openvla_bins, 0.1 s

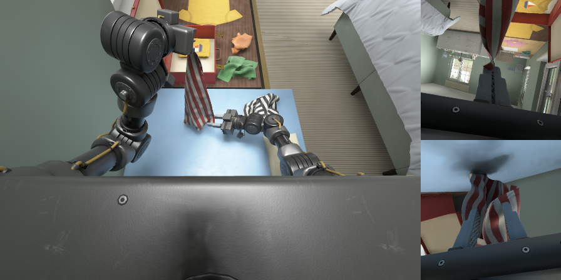R 5 -94 837, -88 -11 46, -31 87 -38, 35. L -62 -278 443, 31 -57 76, -94 -32 14, 2. Base. Head 0 66. Camera 1617, 0 -41 -91

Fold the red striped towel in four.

128 128 128 128 128 128 68 128 128 128 128 128 128 0 128 128 128 128 128
